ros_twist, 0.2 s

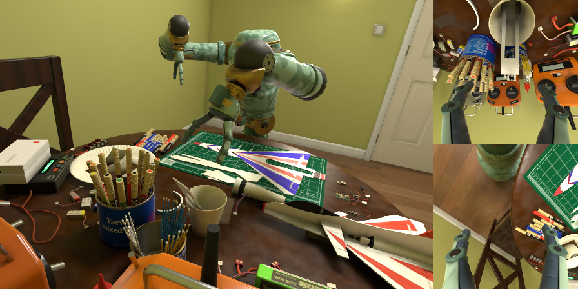R 357 20 178, 0 0 -100, 0 100 0, 83, tips 0 -50 96, 0 49 97. L 460 575 175, 57 22 -79, -35 94 0, 79, tips 0 46 97, 0 -44 97. Camera 600 950 358, -37 -84 -40, -92 37 8

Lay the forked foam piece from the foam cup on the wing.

right_twist: {linear: {x: 0.000, y: 0.000, z: 0.000}, angular: {x: 0.00, y: 0.00, z: 0.00}}
right_gripper: {position: 0.083}
right_thumb: {thumb_x: 0.000, thumb_y: 0.000, thumb_z: 0.000}
right_index: {index_x: 0.000, index_y: 0.000, index_z: 0.000}
left_twist: {linear: {x: 0.017, y: 0.016, z: -0.070}, angular: {x: 0.00, y: 0.00, z: 0.00}}
left_gripper: {position: 0.059}
left_thumb: {thumb_x: 0.000, thumb_y: -0.030, thumb_z: -0.022}
left_index: {index_x: 0.000, index_y: 0.032, index_z: -0.027}
